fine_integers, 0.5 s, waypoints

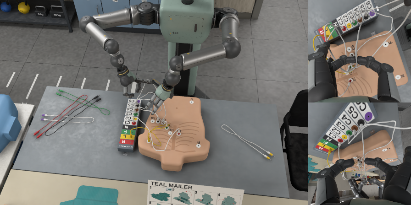R 501 -247 182, 26 41 -87, -83 56 2, 22, tips 0 -21 129, 23 102 129, 0 19 131, -23 102 129. L 558 -111 205, -3 -32 -95, -88 46 -13, 0, tips 0 2 127, 23 -78 145, 0 -13 128, -23 -78 145. Base. Camera 1559 22 1571, -59 -9 -81, -13 99 -2
50135,-24735,18161,-12499,23752,3512,2231,0,-2130,12895,2303,10225,12893,0,1871,13100,-2303,10242,12941,55804,-11117,20494,14835,-25223,3901,0,0,200,12683,2303,-7800,14485,0,-1298,12763,-2303,-7772,14526,0,0,0

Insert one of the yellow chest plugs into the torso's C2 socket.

50246,-24653,18093,-12503,23756,3514,2263,0,-2140,12872,2303,10212,12914,0,1889,13115,-2303,10275,12924,55899,-10770,22107,14838,-25223,3871,10256,0,6039,14431,2303,-10302,12885,0,-5987,14619,-2303,-10237,12937,3,2,2
